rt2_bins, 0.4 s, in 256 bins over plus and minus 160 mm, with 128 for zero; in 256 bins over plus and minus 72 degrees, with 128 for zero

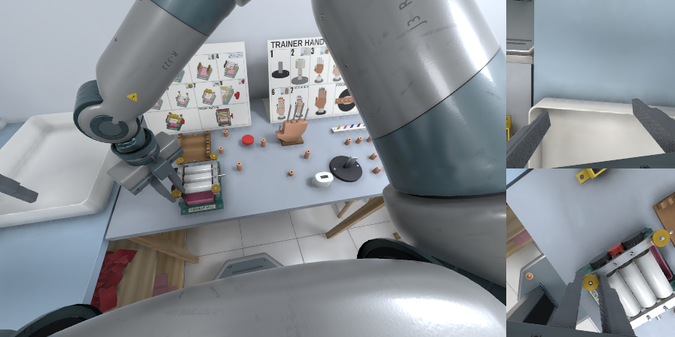R 371 157 84, 0 0 -100, 74 -68 0, 23. L 373 525 147, 0 -1 -100, -20 98 -1, 128. Camera 125 -10 499, 56 -11 -82, -19 -98 0

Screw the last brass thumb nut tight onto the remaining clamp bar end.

0 128 128 128 128 128 40 254 128 128 128 128 128 128 1
